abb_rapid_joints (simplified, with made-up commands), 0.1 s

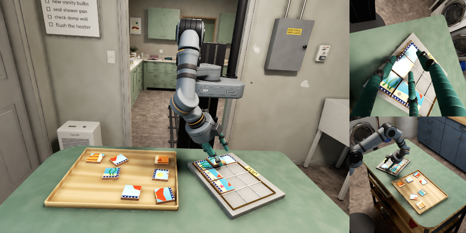R joints 54 -47 61 96 -122 -61 133, 475 -11 59, -23 55 -80, -30 74 60, 66. Torso joints 869. Base. Camera 1117 -240 475, -93 6 -37, 4 100 6
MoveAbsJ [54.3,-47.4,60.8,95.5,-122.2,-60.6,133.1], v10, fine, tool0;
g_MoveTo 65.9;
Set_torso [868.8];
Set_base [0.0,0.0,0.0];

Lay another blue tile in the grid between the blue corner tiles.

MoveAbsJ [54.2,-47.3,61.7,95.3,-122.1,-59.9,132.3], v50, fine, tool0;
g_MoveTo 62.9;
